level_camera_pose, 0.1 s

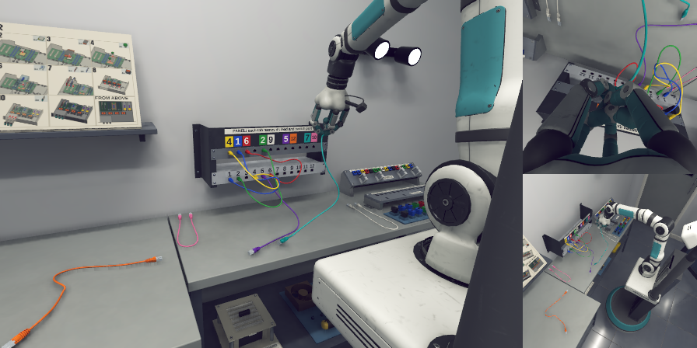R 209 110 892, -7 95 31, -97 -13 19, 7, tips 0 -2 141, -14 4 115, 6 13 140, -9 16 142, 20 7 90. Base. Camera 1308, 0 27 96, 100 -2 0
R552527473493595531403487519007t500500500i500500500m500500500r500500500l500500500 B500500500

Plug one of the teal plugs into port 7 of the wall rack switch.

R549533476493595530400491504000t500517485i496501493m496491494r504486493l499499503
